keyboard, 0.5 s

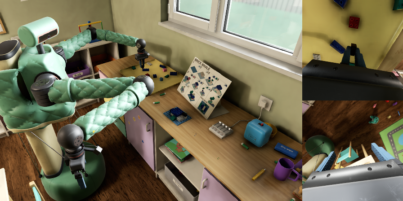R -302 753 555, 0 100 0, 24 0 -97, 110. L -111 906 1817, 0 100 1, -86 0 -51, 14. Camera 1712, -2 58 81, 100 3 0

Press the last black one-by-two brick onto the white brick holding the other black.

R> s1 L> d45 r10 s113 x14
